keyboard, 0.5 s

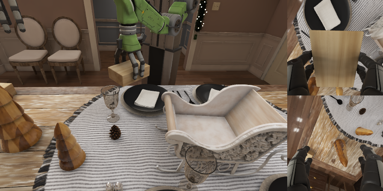R -432 102 555, 0 100 0, 57 0 -82, 126, tips 18 -74 147, 18 74 147, -18 74 147, -18 -74 147. L -51 272 584, 1 100 3, 68 1 -73, 93, tips 18 56 147, 18 -53 147, -18 -53 147, -18 56 146. Camera 548, 2 56 83, 100 -3 0

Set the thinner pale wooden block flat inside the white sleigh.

L> d97 r7 s66 q13 x15
